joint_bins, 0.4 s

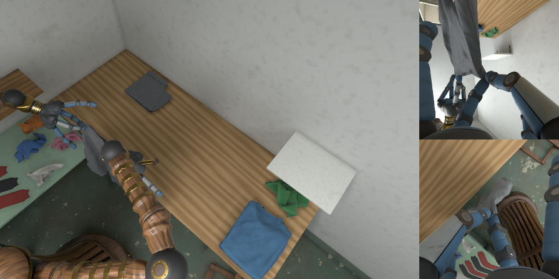R joints 53 107 -86 129 -84 80 77, 565 -169 1383, 17 0 -99, -99 -1 -17, 0, tips 0 -9 181, 129 0 171, 1 7 182, -115 0 177. L joints 88 79 -91 139 -89 40 119, 566 190 1385, 47 -71 -53, 48 70 -53, 0, tips 0 3 178, 116 0 177, -2 -15 176, -116 0 177. Torso joints 594. Base. Camera 364 -648 2520, 41 28 -87, 64 -76 6

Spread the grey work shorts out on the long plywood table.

128 128 128 128 128 128 128 0 128 128 128 128 128 128 128 128 128 128 128 128 128 128 128 128 128 128 128 0 128 128 128 128 128 128 128 128 128 128 128 128 128 128 128 128
